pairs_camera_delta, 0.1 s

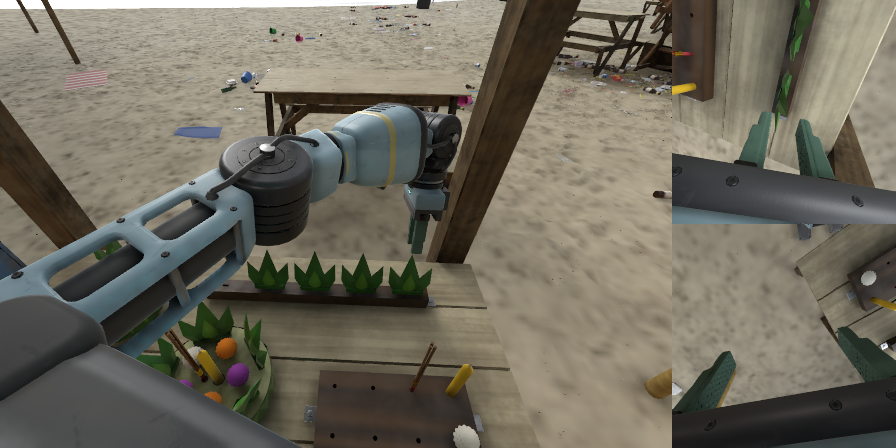R 398 160 172, 0 74 67, -92 -26 28, 110. L 157 37 581, -2 90 43, 4 -43 90, 28. Base. Head 23 42. Camera 570, 0 -74 -67

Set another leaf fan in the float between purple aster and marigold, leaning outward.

R: position x=+0 y=+0 z=+0 | L: position x=+1 y=+0 z=+0 | base forward=+0 left=+0 turn_left=+0.0
